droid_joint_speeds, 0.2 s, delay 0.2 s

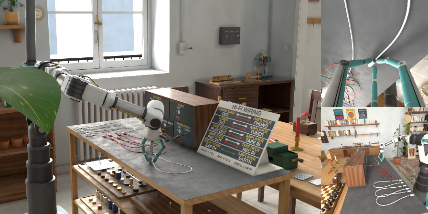R joints 85 103 -107 79 -61 69 -22, 335 -613 14, 14 33 -93, -97 22 -7, 17, tips 0 -16 199, 11 7 198, -14 9 200. Torso joints 339. Base. Camera -820 -2287 700, 57 79 -20, 81 -59 0

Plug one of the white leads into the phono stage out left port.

[-0.01, -0.01, -0.02, -0.02, 0.02, -0.02, -0.03, 0.84, 0.000, 0.000, 0.000, 0.009, 0.005, -0.001, 0.000, 0.000, 0.000, 0.000, 0.000, 0.000, 0.00]
